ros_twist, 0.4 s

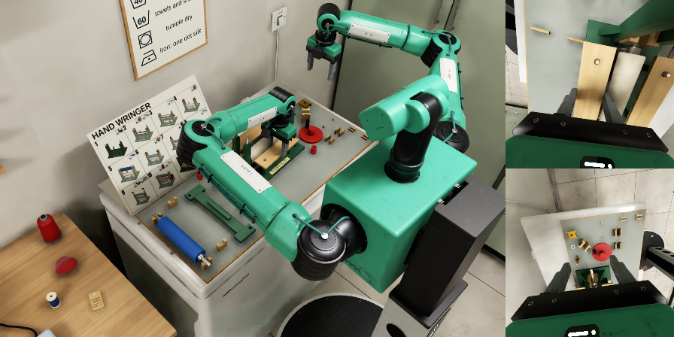R 605 -360 241, 1 0 -100, -99 -12 -1, 76. L 529 -86 97, 0 0 -100, 99 12 0, 49. Camera -268 775 1267, 49 -46 -74, -67 -74 2

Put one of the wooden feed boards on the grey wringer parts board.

right_twist: {linear: {x: 0.000, y: 0.000, z: 0.000}, angular: {x: 0.00, y: 0.00, z: 0.00}}
right_gripper: {position: 0.076}
left_twist: {linear: {x: -0.001, y: 0.001, z: 0.059}, angular: {x: 0.00, y: 0.00, z: 0.00}}
left_gripper: {position: 0.039}
